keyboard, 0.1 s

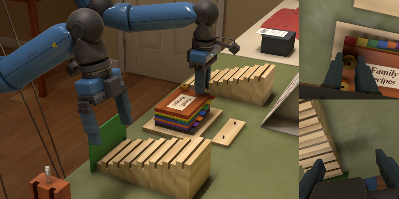R -87 482 842, 20 97 -14, -58 0 -82, 94. L 151 560 1223, 0 100 0, -49 0 -87, 24. Base. Camera 1476, 0 44 90, 100 1 0

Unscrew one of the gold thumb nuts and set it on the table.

L> d3 r7 w8 e9 x10
